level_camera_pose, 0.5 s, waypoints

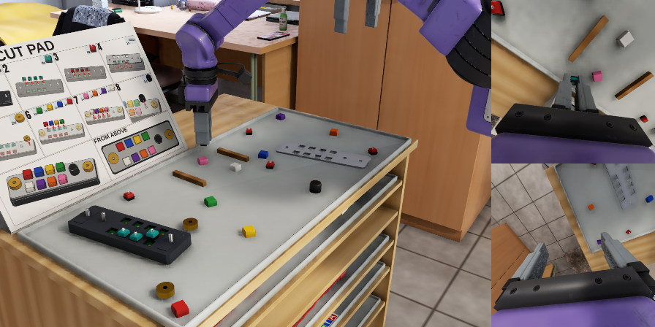R 247 222 1182, 0 100 0, -77 0 -63, 94. L -91 424 1017, 0 100 0, -13 0 -99, 12. Base. Camera 469, 0 43 90, 100 1 0
R562555545500600500423500437094 L477606504500600500487500401012 B500500500

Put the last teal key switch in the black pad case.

L467594477500600500475500403000
